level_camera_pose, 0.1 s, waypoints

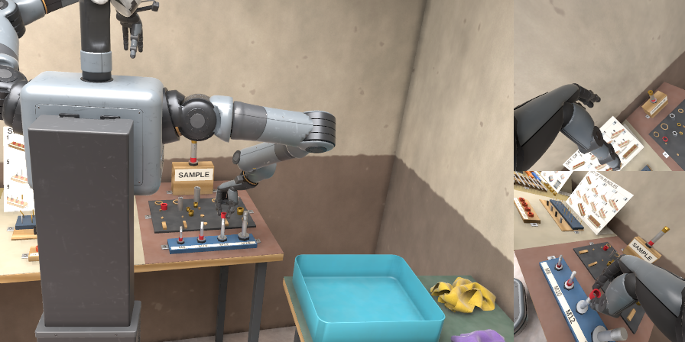R -38 766 1492, -10 99 -13, -71 2 71, 5, tips 16 30 124, 25 59 125, 6 44 68, -13 41 60. L -367 300 1663, 0 100 0, 11 0 -99, 96, tips 17 13 122, 29 -106 123, 6 -107 125, -18 -107 121. Camera 875, 3 38 92, 100 -9 0
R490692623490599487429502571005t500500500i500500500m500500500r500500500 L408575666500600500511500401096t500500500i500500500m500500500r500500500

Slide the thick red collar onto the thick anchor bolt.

R490693623490599487429502571000t501506499i500494498m500499501
